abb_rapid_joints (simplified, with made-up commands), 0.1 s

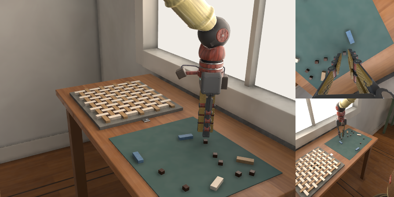R joints 26 50 23 60 1 48 27, 690 -321 49, 0 1 -100, 80 60 0, 21. Torso joints 249. Camera -22 -734 469, 69 62 -38, 67 -74 0
MoveAbsJ [26.1,49.5,23.2,59.7,0.5,47.5,26.9], v10, fine, tool0;
g_MoveTo 20.7;
Set_torso [249.4];

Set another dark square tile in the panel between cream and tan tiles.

MoveAbsJ [26.3,50.3,23.4,59.4,0.4,46.5,24.8], v80, fine, tool0;
